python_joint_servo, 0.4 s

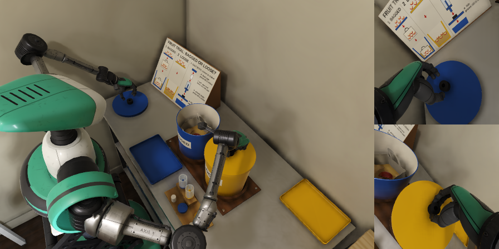R joints 83 47 -65 97 70 -72 20, 577 -141 1018, 0 -1 -100, 88 47 -1, 24, tips 15 25 124, 24 65 125, 5 63 124, -10 43 56, -22 42 51. L joints 35 116 -71 116 56 -13 53, 342 525 845, 0 -1 -100, -97 -23 0, 46, tips 15 -16 124, 24 -77 125, 6 -77 125, -10 -40 66, -21 -40 59. Torso joints 251. Base. Camera 154 -632 1898, 28 59 -76, 90 -43 0
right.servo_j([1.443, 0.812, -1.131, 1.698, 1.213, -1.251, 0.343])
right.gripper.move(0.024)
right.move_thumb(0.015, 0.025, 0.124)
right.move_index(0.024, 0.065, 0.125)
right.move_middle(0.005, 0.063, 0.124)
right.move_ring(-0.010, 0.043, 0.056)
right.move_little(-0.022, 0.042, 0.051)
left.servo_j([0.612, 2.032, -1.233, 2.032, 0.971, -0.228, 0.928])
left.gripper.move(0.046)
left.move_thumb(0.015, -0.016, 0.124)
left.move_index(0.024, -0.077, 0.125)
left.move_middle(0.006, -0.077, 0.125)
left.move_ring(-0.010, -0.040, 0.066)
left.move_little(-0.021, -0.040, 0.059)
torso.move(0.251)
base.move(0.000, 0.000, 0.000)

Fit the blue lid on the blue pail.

right.servo_j([1.425, 0.805, -1.150, 1.686, 1.204, -1.244, 0.334])
right.gripper.move(0.009)
right.move_thumb(0.017, 0.045, 0.119)
right.move_index(0.023, 0.055, 0.122)
right.move_middle(0.006, 0.058, 0.122)
right.move_little(-0.021, 0.042, 0.051)
left.servo_j([0.684, 1.932, -1.326, 1.979, 0.841, -0.256, 1.001])
left.gripper.move(0.045)
torso.move(0.250)
